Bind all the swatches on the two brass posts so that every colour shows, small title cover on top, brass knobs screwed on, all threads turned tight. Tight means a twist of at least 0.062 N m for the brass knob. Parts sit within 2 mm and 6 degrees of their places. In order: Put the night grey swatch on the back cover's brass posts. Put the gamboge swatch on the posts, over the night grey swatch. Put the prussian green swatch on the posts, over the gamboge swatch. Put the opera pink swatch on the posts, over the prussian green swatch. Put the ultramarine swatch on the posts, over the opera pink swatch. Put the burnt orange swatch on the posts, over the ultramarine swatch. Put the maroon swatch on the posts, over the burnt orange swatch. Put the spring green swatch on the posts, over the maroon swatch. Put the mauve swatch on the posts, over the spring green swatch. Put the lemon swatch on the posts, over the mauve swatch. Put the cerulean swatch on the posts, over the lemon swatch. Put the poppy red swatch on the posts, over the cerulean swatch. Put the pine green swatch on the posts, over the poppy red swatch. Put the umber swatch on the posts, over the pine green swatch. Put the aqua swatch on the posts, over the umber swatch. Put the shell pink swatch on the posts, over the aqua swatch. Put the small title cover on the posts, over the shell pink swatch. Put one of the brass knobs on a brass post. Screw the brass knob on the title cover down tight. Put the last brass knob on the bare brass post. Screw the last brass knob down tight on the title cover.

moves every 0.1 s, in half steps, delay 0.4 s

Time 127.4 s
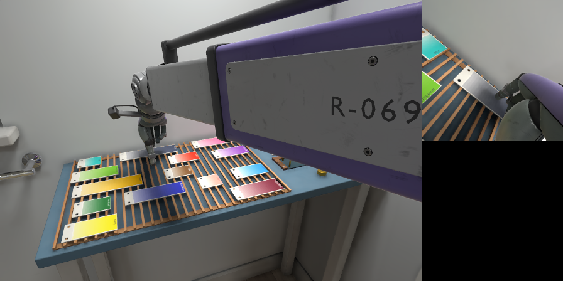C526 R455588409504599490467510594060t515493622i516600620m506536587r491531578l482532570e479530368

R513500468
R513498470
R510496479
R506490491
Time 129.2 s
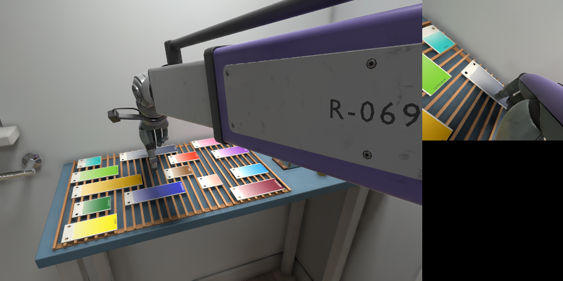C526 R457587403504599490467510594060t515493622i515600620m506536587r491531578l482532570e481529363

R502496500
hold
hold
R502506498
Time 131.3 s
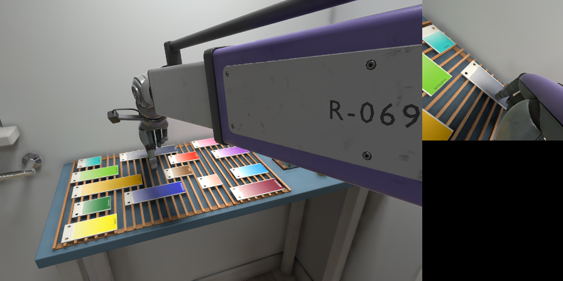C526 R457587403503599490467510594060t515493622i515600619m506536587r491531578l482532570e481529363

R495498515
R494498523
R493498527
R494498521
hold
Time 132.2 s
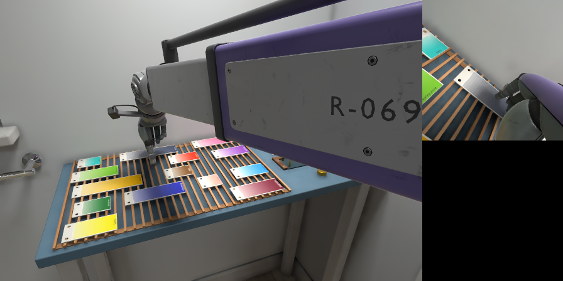C526 R455588408504599490467511594060t515493622i515600620m506536587r491531578l482532570e479529367

R502514498
R502518500
R502516498
R506510489
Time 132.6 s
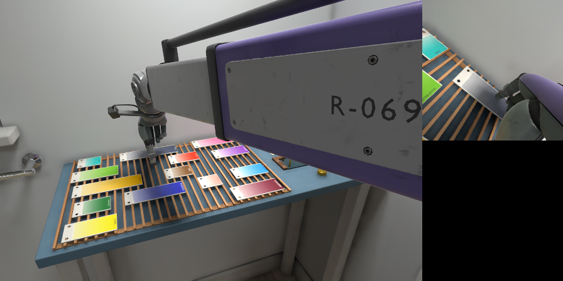C526 R455587409503599490467510594060t515493622i515600620m506536587r491531578l482532570e479529368

R510504477
R511500469
R511498469
R510494479
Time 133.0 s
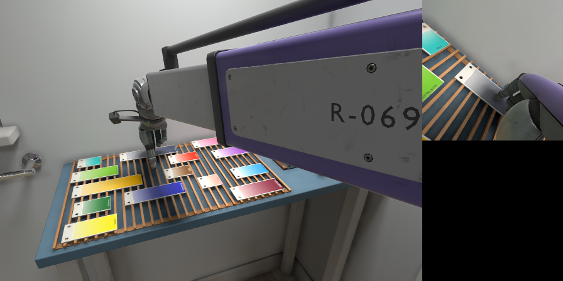C526 R455591408504599490467510594060t515493622i515601619m506536587r491531578l482532570e479532368

R506490491
R502482498
R502474500
R502478500
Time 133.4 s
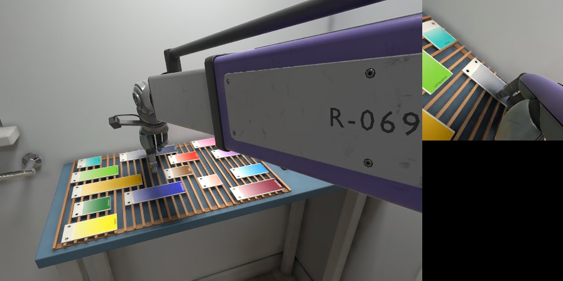C526 R457591403503600491467510594060t515493622i515602619m506536587r491531578l482532570e481532362

hold
hold
R502498498
hold
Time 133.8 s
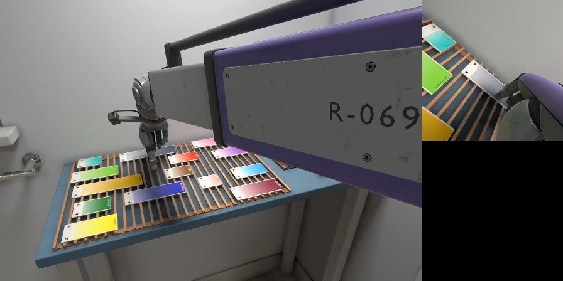C526 R457588403503599490467510594060t515493622i515601619m506536587r491531578l482532570e481530362

R501498504
R497498516
R494498523
R491498527
R494498521
hold
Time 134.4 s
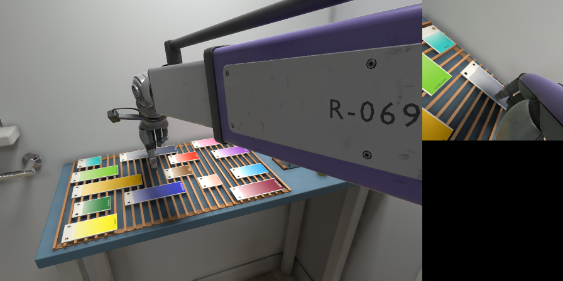C526 R457587403504599490467510594060t515493622i515600620m506536587r491531578l482532570e481529362

hold
hold
R500504498
R500514500
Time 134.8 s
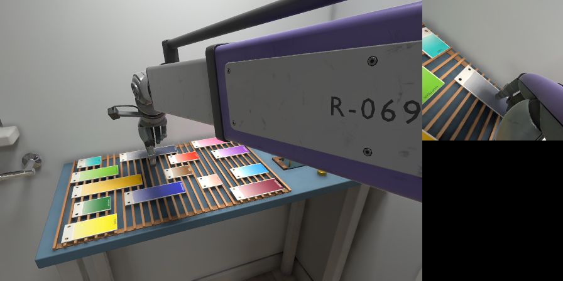C526 R455587408504599490467511594060t515493622i515600620m506536587r491531578l482532570e479529368

R502518500
R502516498
R506510489
R510504477
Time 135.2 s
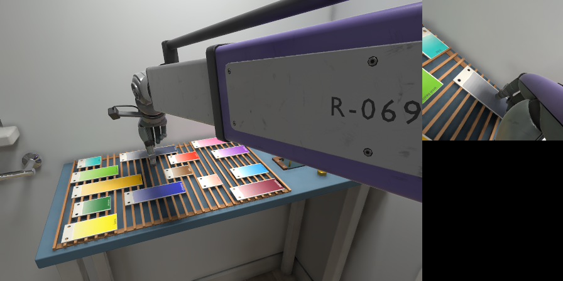C526 R455589408504599490467510594060t515493622i515600620m506536587r491531578l482532570e479530368

R513500472
R511498471
R507494481
R506490491
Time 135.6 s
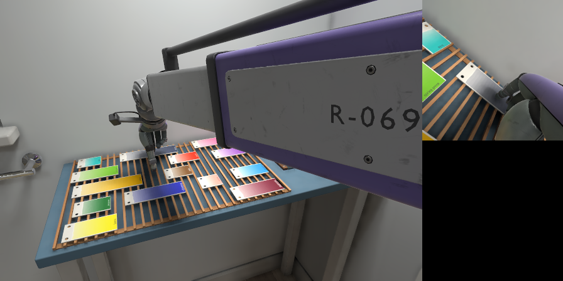C526 R455591407503599490467510594061t515493622i515602619m506536587r491531578l482532570e480533366

R502480498
R502474500
R502480498
R502490498
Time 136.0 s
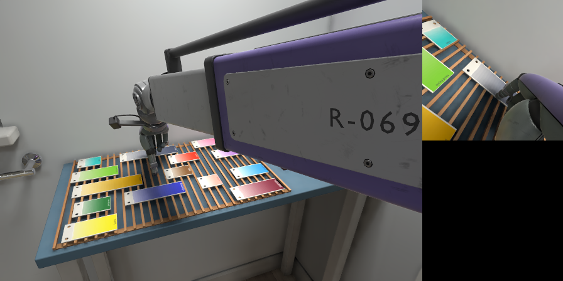C526 R457591403503599490467510594060t515493622i515601619m506536587r491531578l482532570e481532362

hold
hold
hold
R498504512
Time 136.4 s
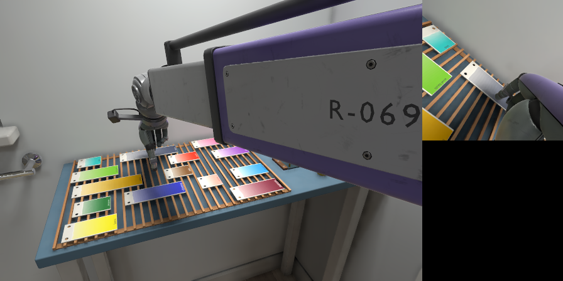C526 R457587403504599490467510594060t515493622i515600619m506536587r491531578l482532570e481529362

R494510525
R491518529
R495520519500502500500
R502512500
R509504483
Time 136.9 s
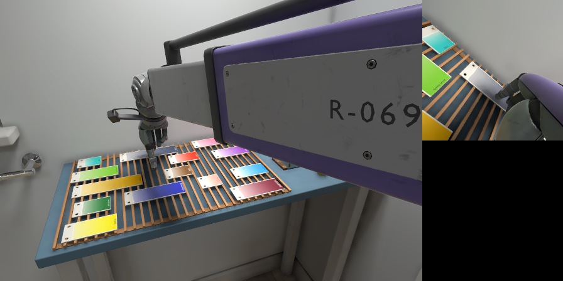C526 R456588405504599490467511594060t515493622i515600620m506536587r491531578l482532570e480530364

R513500474
R511498473i500499500
R507494483
R503490492
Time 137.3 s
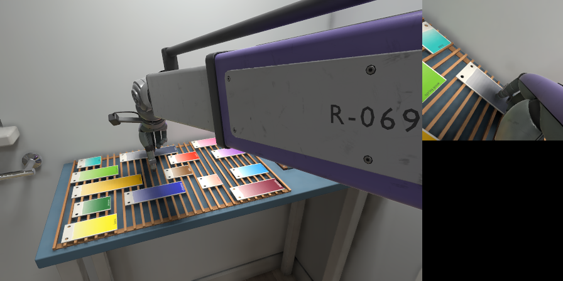C526 R455591407503599490467510594060t515493622i515601619m506536587r491531578l482532570e479532367

R502482498
R502474498
R502478498
hold
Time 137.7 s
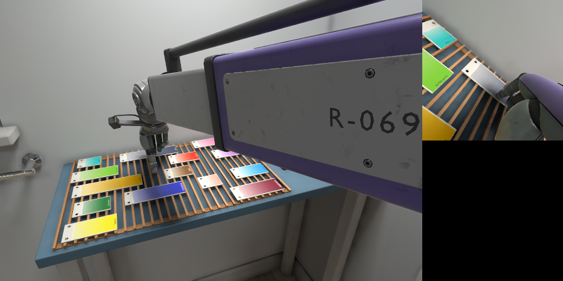C526 R457591403503599490467510594060t515493622i515601619m506536587r491531578l482532570e481532362

hold
hold
R498504510
R494510521
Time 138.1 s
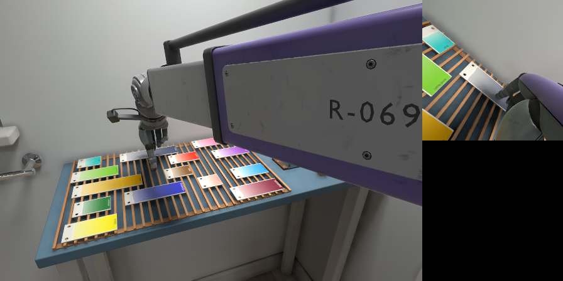C526 R457587403504599490467510594060t515493622i515601619m506536587r491531578l482532570e481529362

R494516523
R497518516
R502512498
R507504485
R510498475
